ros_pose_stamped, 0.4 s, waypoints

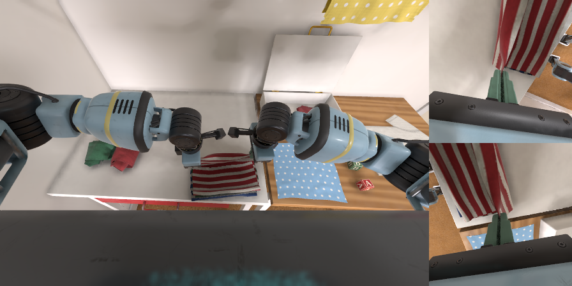R 442 -133 246, 18 1 -98, 98 7 18, 3. L 426 67 247, 19 1 -98, -98 -7 -19, 3. Base. Head 0 55. Camera 144 0 736, 57 0 -82, 0 -100 0
right_pose: {position: {x: 0.4417, y: -0.1331, z: 0.2457}, orientation: {x: 0.679, y: 0.728, z: 0.068, w: 0.062}}
right_gripper: {position: 0.0026}
left_pose: {position: {x: 0.4255, y: 0.0667, z: 0.2467}, orientation: {x: -0.730, y: 0.677, z: -0.068, w: 0.069}}
left_gripper: {position: 0.0027}
base: {forward: 0.0000, left: 0.0000, turn_left: 0.000}
head: {pan: 0.000, tilt: 0.959}

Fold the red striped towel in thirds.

right_pose: {position: {x: 0.4140, y: -0.1352, z: 0.2182}, orientation: {x: 0.675, y: 0.723, z: 0.108, w: 0.097}}
right_gripper: {position: 0.0042}
left_pose: {position: {x: 0.3977, y: 0.0639, z: 0.2183}, orientation: {x: -0.725, y: 0.672, z: -0.104, w: 0.108}}
left_gripper: {position: 0.0043}
base: {forward: 0.0001, left: 0.0002, turn_left: 0.000}
head: {pan: 0.000, tilt: 0.957}
